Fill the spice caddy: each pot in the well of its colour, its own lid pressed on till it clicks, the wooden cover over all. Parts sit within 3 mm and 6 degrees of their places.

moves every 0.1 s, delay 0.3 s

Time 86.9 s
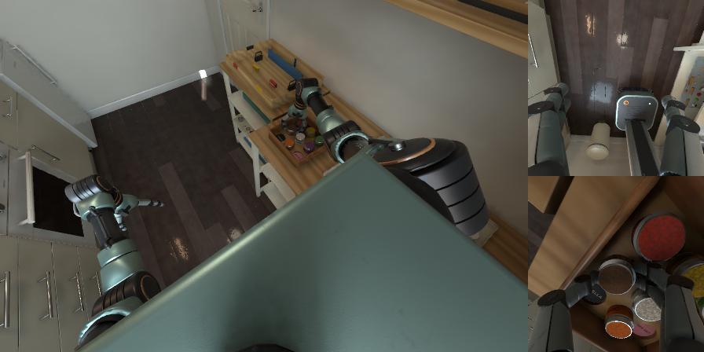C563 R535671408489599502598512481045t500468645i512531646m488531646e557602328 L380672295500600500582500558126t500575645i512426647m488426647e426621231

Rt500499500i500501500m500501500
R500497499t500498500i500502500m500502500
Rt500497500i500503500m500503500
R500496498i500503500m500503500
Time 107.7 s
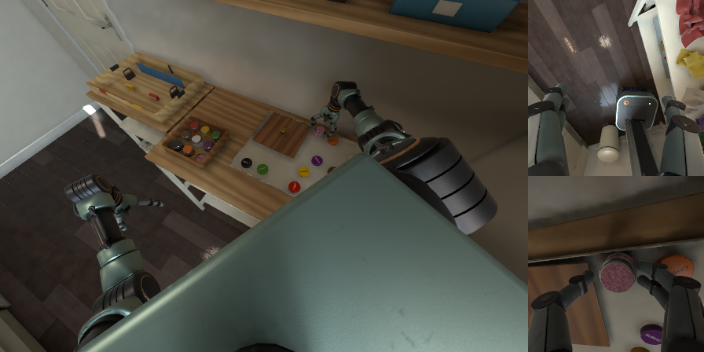C563 R571672406490599507582512444061t500460645i512538646m488538647e580597323 L380672295500600500582500558126t500575645i512426647m488426647e426621231

Rt500512500i500488500m500488500
Rt500502500i500499500m500498500
Rt500505499i500498500m500497499
Rt500509497i500495498m500494498
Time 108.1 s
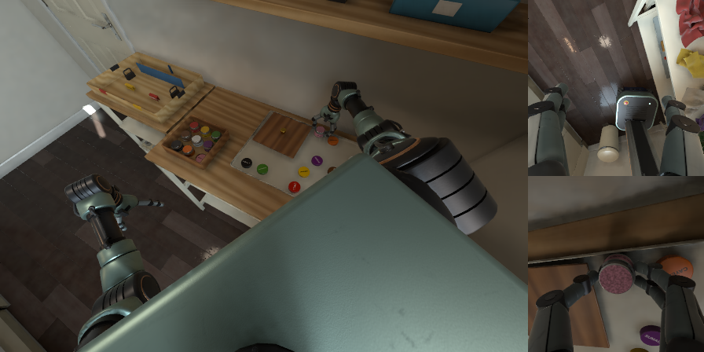C563 R572672406490599507582512444047t500467646i512531646m488532647e580597323 L380672295500600500582500558126t500575645i512426647m488426647e426621231

hold
R500498498t500511497i500492498m500491498
R500491498t500510498i500492499
R498483497500499500500
R488480490500493500500
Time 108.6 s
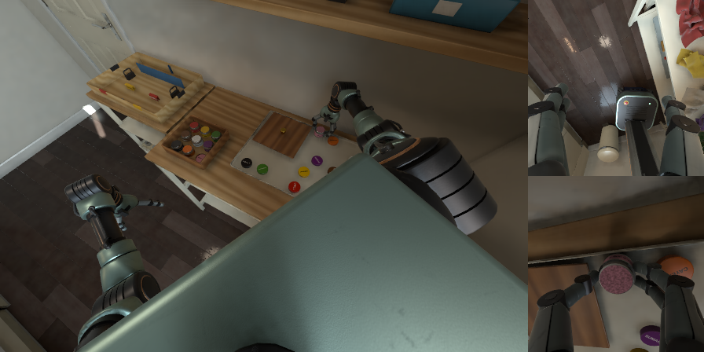C563 R572672406490599507582512444046t500468645i512531646m488531647e580597323 L380672295500600500582500558126t500575645i512426647m488426647e426621231

R476482482500485500500
R474487480500474500500
R476490482500465500500
R477492483500460500500
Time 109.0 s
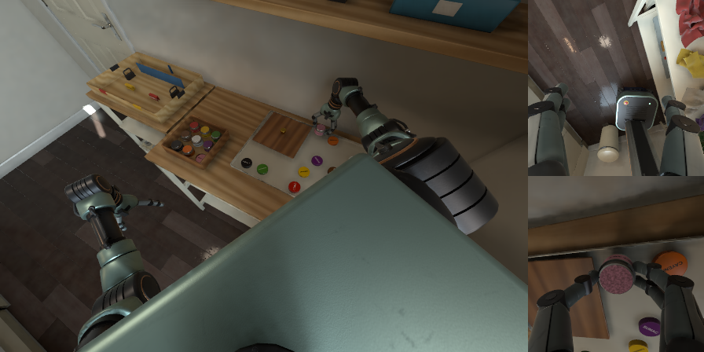C563 R569667404490599507584512447045t500469645i512530646m488531646e584596321 L380672295500600500582500558126t500575645i512426647m488426647e426621230

R477492484499459500500
R478490484499459500500
R478488484500459500500
R479488484500459500500
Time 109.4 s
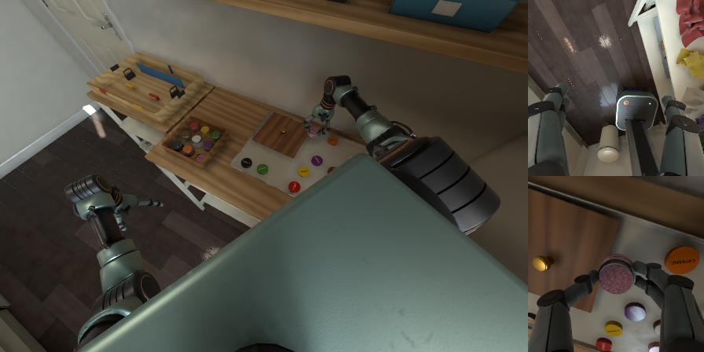C563 R559663397488599502599512492045t500469645i512530646m488531646e586598319 L380672295500600500582500558126t500575645i512426647m488426647e426621231

R480488485499460500500
R483489487499466500500
R487491490500475500500
R493494494500487500500
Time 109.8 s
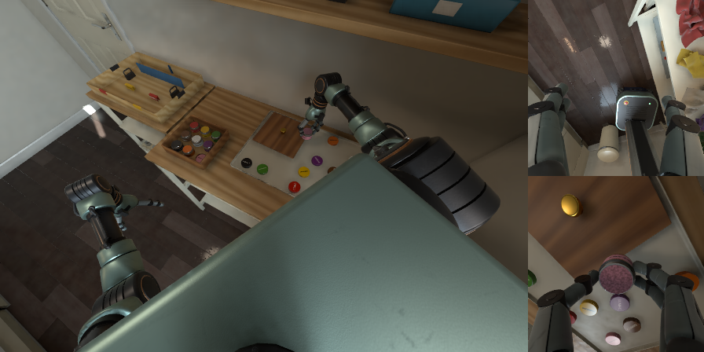C563 R549659390490599494585511551045t500469645i512530646m488531646e583600318 L380672295500600500582500558126t500575645i512426647m488426647e426621231

hold
hold
hold
B500500501
